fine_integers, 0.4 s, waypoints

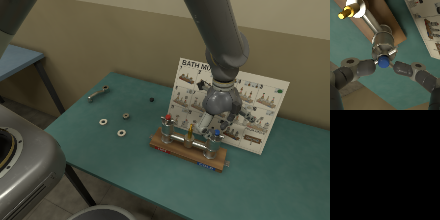R 516 -328 165, -4 -14 -99, 86 -51 4, 27, tips 0 -27 158, 30 121 160, 0 23 160, -30 125 157. Camera 72 -367 661, 62 34 -70, 49 -87 1
51589,-32768,16510,26419,14927,-1629,2690,0,-2677,15776,3035,12138,15997,0,2343,15963,-3034,12462,15694

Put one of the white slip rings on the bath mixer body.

50473,-31620,18530,26876,14134,-1668,3202,0,-3076,15776,3034,12549,15614,0,2844,15963,-3034,12430,15731
